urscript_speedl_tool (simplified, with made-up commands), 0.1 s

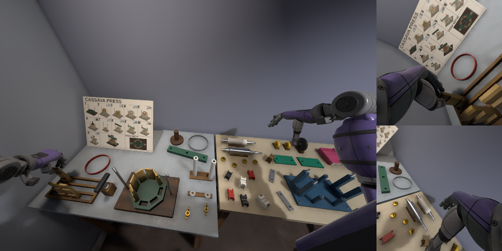R 394 366 379, 0 100 0, -29 0 96, 96, tips 15 -12 123, 21 106 124, 4 106 125, -13 107 122. L -577 499 296, -37 93 5, -13 0 -99, 13, tips 15 -33 125, 24 -61 125, 7 -61 126, -10 -40 66. Base. Camera 605, 0 65 76, 100 0 0

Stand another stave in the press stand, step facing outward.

right: speedl(in_tool([0.000, 0.000, 0.000, 0.00, 0.00, 0.00]), a=5)
right: rq_move(0)
right: set_thumb([0.000, 0.000, 0.000])
right: set_index([0.000, 0.000, 0.000])
right: set_middle([0.000, 0.000, 0.000])
right: set_ring([0.000, 0.000, 0.000])
left: speedl(in_tool([0.004, 0.002, 0.012, 0.00, 0.00, 0.00]), a=5)
left: rq_move(249)
left: set_thumb([0.000, -0.014, 0.001])
left: set_index([0.000, 0.017, 0.001])
left: set_middle([0.000, 0.017, 0.001])
left: set_ring([0.000, 0.000, 0.000])
set_base([0.000, 0.000, 0.00])
